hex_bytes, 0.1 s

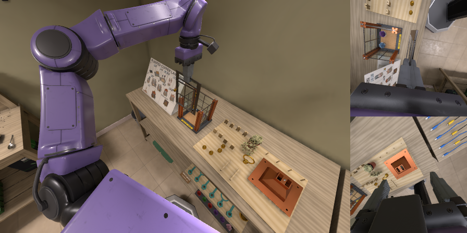R 612 293 82, 0 100 0, 32 0 -95, 94. L 53 273 438, 4 100 -3, -75 1 -66, 3. Base. Head 26 50. Camera 693, 0 77 64, 100 0 0

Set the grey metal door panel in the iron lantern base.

8008008008008008000007E57A580B800800800FEE800800800800800
